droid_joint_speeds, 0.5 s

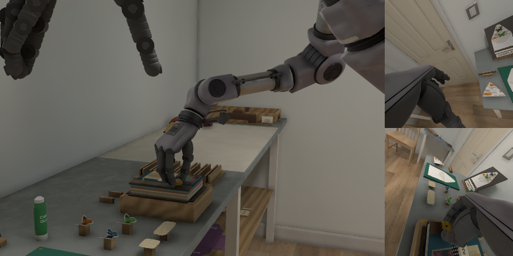R joints -23 33 107 48 -49 -29, 344 -372 96, -1 0 -100, 86 52 -1, 16, tips 14 28 124, 22 60 126, 5 58 125, -11 40 60, -27 38 55. L joints 26 16 116 -164 104 -172, 527 209 393, 0 -1 -100, -100 0 0, 96, tips 15 12 123, 26 -105 124, 5 -106 125, -16 -106 122, -40 -102 103. Torso joints 714. Base. Camera 515 620 407, -20 -96 -18, -98 20 1

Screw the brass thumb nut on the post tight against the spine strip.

[0.04, -0.74, -0.08, -2.00, -0.23, 2.32, 0.99, 0.000, 0.000, 0.000, 0.000, 0.000, 0.000, 0.000, 0.000, 0.000, 0.000, 0.002, -0.008, 0.000, 0.002, -0.004, 0.00, 0.00, 0.00, 0.00, 0.00, 0.00, 0.00, 0.000, 0.000, 0.000, 0.000, 0.000, 0.000, 0.000, 0.000, 0.000, 0.000, 0.000, 0.000, 0.000, 0.000, 0.000, 0.000, 0.000, 0.000, 0.000]
